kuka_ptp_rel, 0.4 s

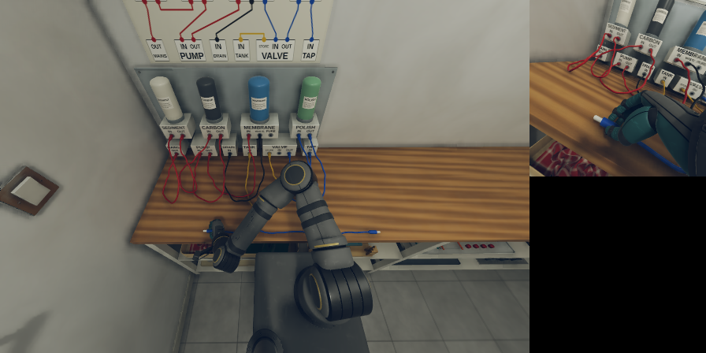R joints -7 75 62 131 32 -86 -20, 277 370 846, 17 47 -87, 98 0 20, 8, tips 14 30 104, 20 50 105, 4 51 105. Torso joints 572. Base. Head 0 52. Camera 15 160 1537, 61 0 -79, 0 -100 0

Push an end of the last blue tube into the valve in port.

PTP_REL {A1 11.17, A2 -6.09, A3 14.03, A4 0.11, A5 15.46, A6 -2.36, A7 -3.57}
GRIP(0.0)
SET_thumb({thumb_x -1.3, thumb_y -5.4, thumb_z 2.7})
SET_index({index_x 0.9, index_y 3.9, index_z 1.6})
SET_middle({middle_x 1.1, middle_y 3.4, middle_z 1.1})
